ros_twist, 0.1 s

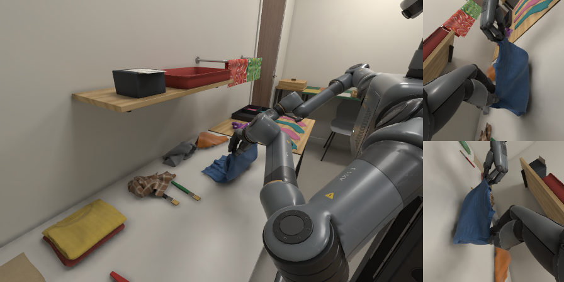R 486 -176 948, 41 -1 -91, 48 85 21, 0, tips 15 39 124, 24 50 125, 6 50 126, -13 47 121. L 489 51 948, 40 1 -92, -49 85 -21, 0, tips 15 -41 124, 24 -53 126, 6 -51 126, -13 -47 121. Base. Camera 232 672 1317, 47 -77 -43, -85 -53 2

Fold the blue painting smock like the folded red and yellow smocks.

right_twist: {linear: {x: -0.024, y: 0.001, z: -0.016}, angular: {x: 0.00, y: 0.00, z: 0.00}}
right_gripper: {position: 0.000}
right_thumb: {thumb_x: 0.000, thumb_y: 0.000, thumb_z: 0.000}
right_index: {index_x: 0.000, index_y: 0.000, index_z: 0.000}
right_middle: {middle_x: 0.000, middle_y: 0.000, middle_z: 0.000}
right_ring: {ring_x: 0.000, ring_y: 0.000, ring_z: 0.000}
left_twist: {linear: {x: -0.028, y: -0.001, z: -0.016}, angular: {x: 0.00, y: 0.00, z: 0.00}}
left_gripper: {position: 0.000}
left_thumb: {thumb_x: 0.000, thumb_y: 0.000, thumb_z: 0.000}
left_index: {index_x: 0.000, index_y: 0.000, index_z: 0.000}
left_middle: {middle_x: 0.000, middle_y: 0.000, middle_z: 0.000}
left_ring: {ring_x: 0.000, ring_y: 0.000, ring_z: 0.000}
cmd_vel: {linear: {x: 0.000, y: 0.000}, angular: {z: 0.00}}
